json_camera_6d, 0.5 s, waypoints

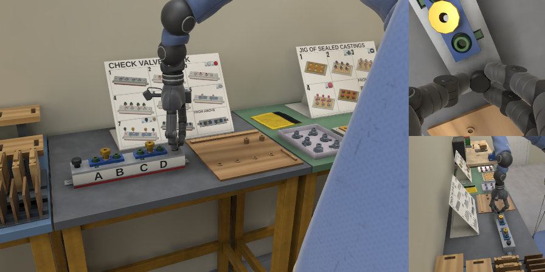R -86 15 1087, 0 92 40, 10 -40 91, 15, tips 0 -19 176, 15 18 178, -15 19 178. Camera 520, 0 -92 -39
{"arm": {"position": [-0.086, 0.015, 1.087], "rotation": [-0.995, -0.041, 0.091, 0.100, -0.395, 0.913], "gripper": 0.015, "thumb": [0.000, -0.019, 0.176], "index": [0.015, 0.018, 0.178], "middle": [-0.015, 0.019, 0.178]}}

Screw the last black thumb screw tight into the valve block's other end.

{"arm": {"position": [-0.087, 0.015, 1.087], "rotation": [-0.444, -0.358, 0.822, 0.896, -0.173, 0.409], "gripper": 0.000, "thumb": [0.000, -0.008, 0.172], "index": [0.015, 0.009, 0.175], "middle": [-0.015, 0.010, 0.175]}}
